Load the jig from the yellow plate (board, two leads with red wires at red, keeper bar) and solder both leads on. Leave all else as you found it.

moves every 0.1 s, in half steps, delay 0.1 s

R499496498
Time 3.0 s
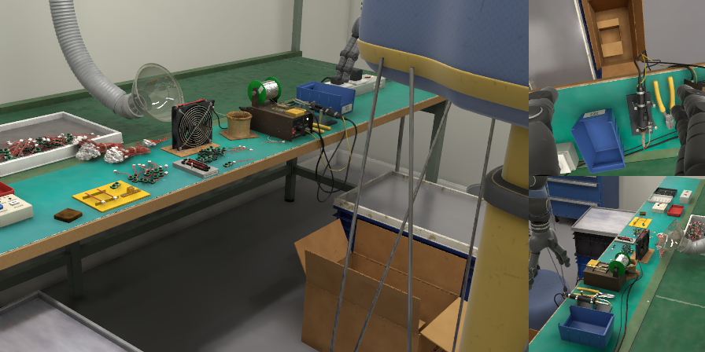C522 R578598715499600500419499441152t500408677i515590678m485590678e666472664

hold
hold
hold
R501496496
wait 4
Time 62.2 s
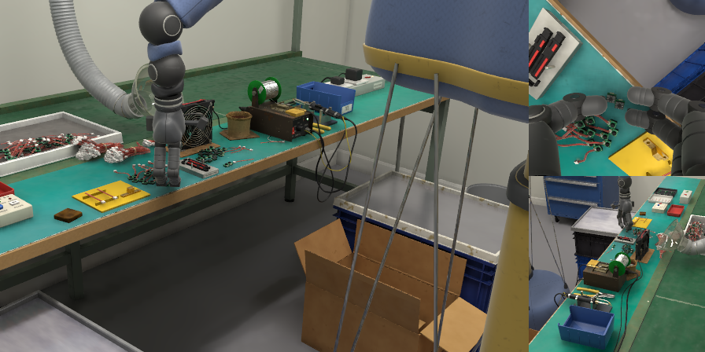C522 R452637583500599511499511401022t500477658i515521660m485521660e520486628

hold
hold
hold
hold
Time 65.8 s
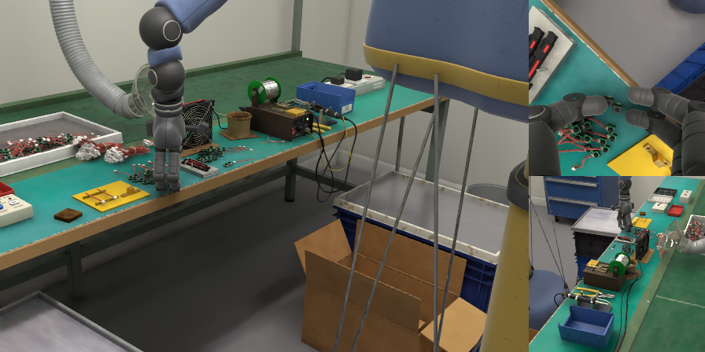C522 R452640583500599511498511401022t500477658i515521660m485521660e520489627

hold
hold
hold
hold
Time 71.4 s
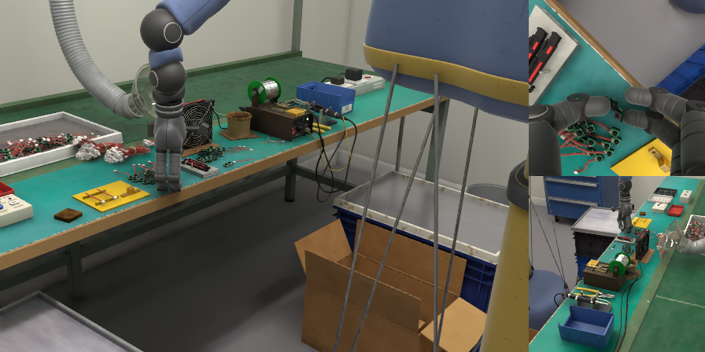C522 R452641584500599511498511401014t500481657i515518659m485519659e520489628

Rt500500501i500499501m500500501
Rt500503500i500498500m500498500
Rt500500501i500500501m500501501
Rm500500501
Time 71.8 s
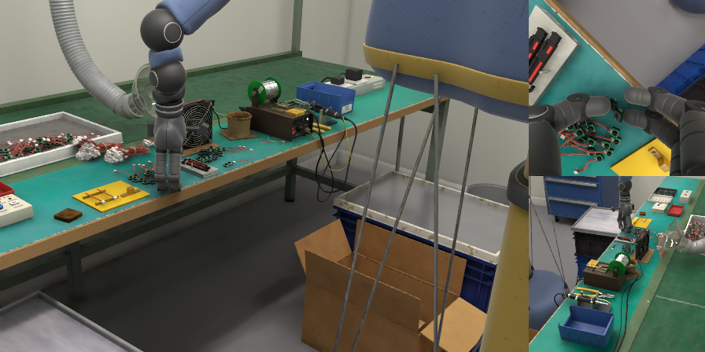C522 R452641584500599511498511401014t500481658i515518659m485518659e520489628

hold
hold
hold
hold
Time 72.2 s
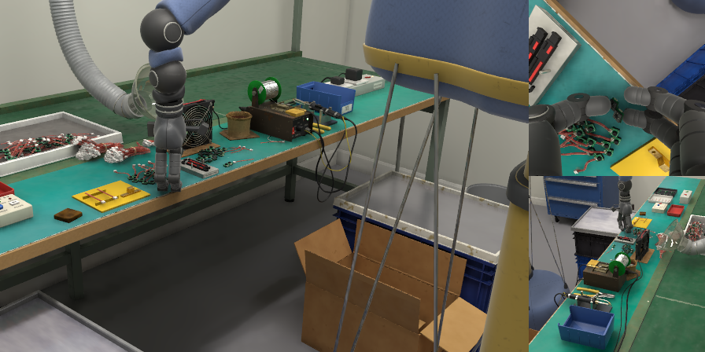C522 R452641584500599511498511401014t500481658i515518660m485518660e520489628

hold
R503492504
R503486508
R506484511
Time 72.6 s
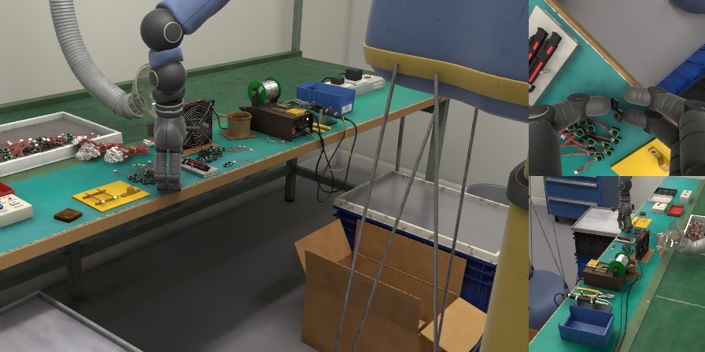C522 R453640585500599511498511401014t500481658i515518660m485518660e521489628

R506486513
R506488515
R507490517
R507492517
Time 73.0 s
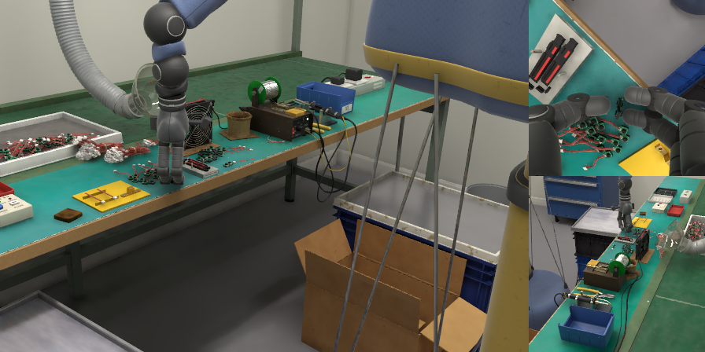C522 R454638588500599511498511401014t500481658i515518660m485518660e522487631

R504490515t500496500i500504500m500504500
R502488512t500495500i500505500m500505500
R501488508
R501486504
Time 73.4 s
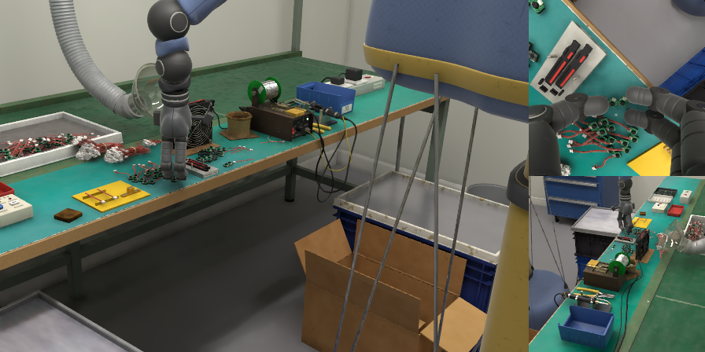C522 R455636592500599511498511401020t500478658i515521660m485521660e525485633

R498486502
R498490500
hold
hold
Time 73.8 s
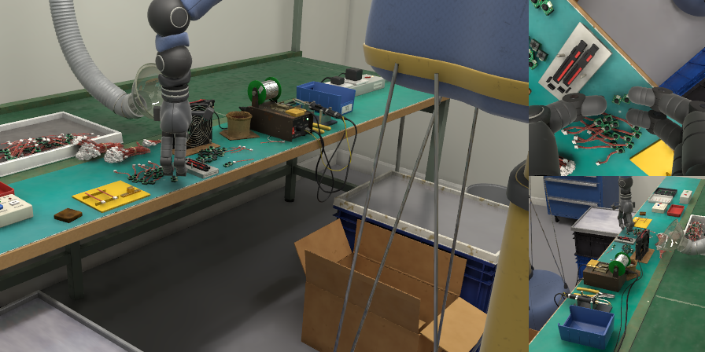C522 R454634593500599511498511401024t500476658i515523660m485523660e525484634

hold
hold
hold
hold
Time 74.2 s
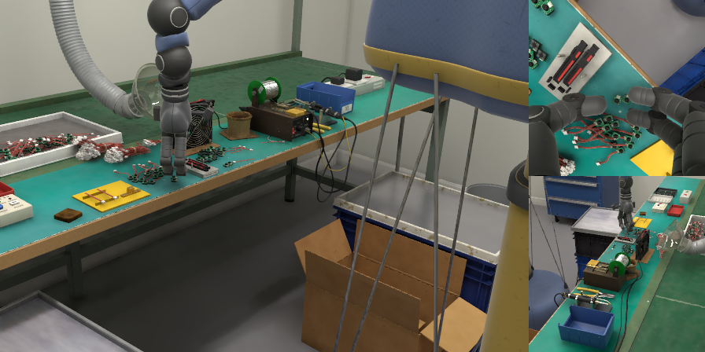C522 R454634593500599511498511401024t500476658i515523660m485523660e525484634

R498498498496508501500
R495500497492516501500
R493502497490524502500
R491504497490528502500e516522510
